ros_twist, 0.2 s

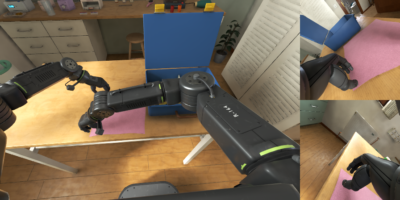R 382 225 33, 0 0 -100, 11 99 0, 27, tips 12 20 104, 18 59 106, 3 59 105, -11 60 102, -23 61 92. L 592 218 32, 0 0 -100, -12 99 0, 27, tips 13 -20 105, 18 -59 105, 3 -59 106, -11 -60 102, -23 -61 92. Base. Camera 130 -4 542, 62 -5 -79, -8 -100 0

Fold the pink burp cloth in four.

right_twist: {linear: {x: 0.005, y: -0.003, z: -0.025}, angular: {x: 0.00, y: 0.00, z: 0.00}}
right_gripper: {position: 0.027}
right_thumb: {thumb_x: 0.000, thumb_y: 0.000, thumb_z: 0.000}
right_index: {index_x: 0.000, index_y: 0.000, index_z: 0.000}
right_middle: {middle_x: 0.000, middle_y: 0.000, middle_z: 0.000}
right_ring: {ring_x: 0.000, ring_y: 0.000, ring_z: 0.000}
right_little: {little_x: 0.000, little_y: 0.000, little_z: 0.000}
left_twist: {linear: {x: 0.000, y: -0.002, z: -0.024}, angular: {x: 0.00, y: 0.00, z: 0.00}}
left_gripper: {position: 0.027}
left_thumb: {thumb_x: 0.000, thumb_y: 0.000, thumb_z: 0.000}
left_index: {index_x: 0.000, index_y: 0.000, index_z: 0.000}
left_middle: {middle_x: 0.000, middle_y: 0.000, middle_z: 0.000}
left_ring: {ring_x: 0.000, ring_y: 0.000, ring_z: 0.000}
left_little: {little_x: 0.000, little_y: 0.000, little_z: 0.000}
cmd_vel: {linear: {x: 0.000, y: 0.000}, angular: {z: 0.00}}
